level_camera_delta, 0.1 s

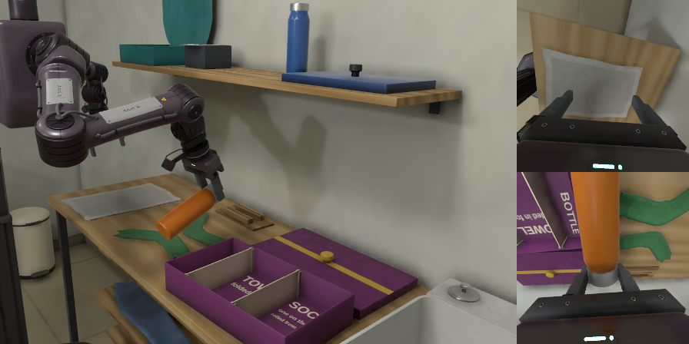R -114 408 1188, 27 93 27, -70 0 71, 51. L -555 415 1701, 14 98 11, 70 -18 70, 110. Base. Camera 607, 1 28 96, 100 -2 0

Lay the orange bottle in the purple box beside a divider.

R508501493500500500490 L500500500 B500500500
